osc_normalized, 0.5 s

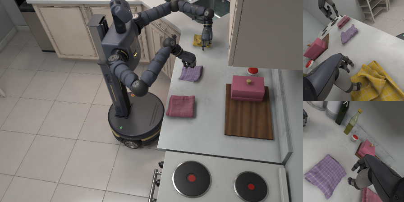R 525 -152 1037, 5 1 -100, 99 12 5, 12, tips 15 28 125, 15 66 126, 7 44 74, -10 40 66, -22 39 60. L 575 190 925, 0 1 -100, 0 100 1, 38, tips 15 -10 124, 15 -83 125, 6 -43 74, -10 -40 66, -22 -39 59. Base. Camera 714 -1357 2196, -24 60 -77, 96 24 -11

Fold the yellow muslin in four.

[0.000, 0.000, 0.000, 0.000, 0.000, 0.000, 0.74, 0.000, 0.000, 0.000, 0.000, 0.000, 0.000, 0.000, 0.000, 0.000, 0.000, 0.000, 0.000, 0.000, 0.000, 0.000, -0.002, 0.003, 0.115, 0.000, 0.000, 0.000, 0.30, -0.001, -0.013, -0.002, 0.000, 0.000, 0.000, 0.000, 0.000, 0.000, 0.000, 0.000, 0.000, 0.000, 0.000, 0.000, 0.000, 0.000, 0.000]
